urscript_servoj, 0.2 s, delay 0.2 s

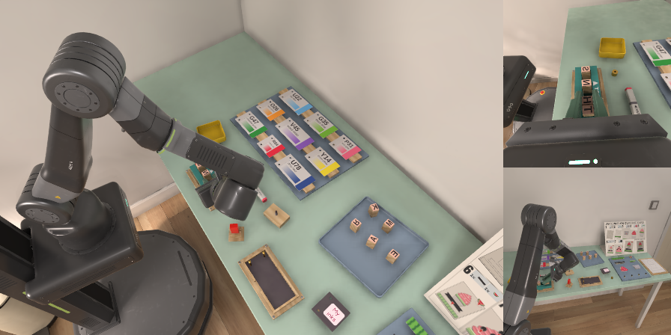R joints 27 44 90 42 82 37, 428 -75 854, -8 78 -62, 99 11 0, 19. Torso joints 390. Base. Camera 378 -638 1651, 17 56 -81, 90 -43 -11
servoj([0.4641, 0.7755, 1.5742, 0.7254, 1.4330, 0.6494])
rq_move(211)
set_torso([0.390])
set_base([0.000, 0.000, 0.0000])

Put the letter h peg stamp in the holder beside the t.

servoj([0.4645, 0.7772, 1.5735, 0.7253, 1.4334, 0.6491])
rq_move(185)
set_base([0.000, 0.000, -0.0001])
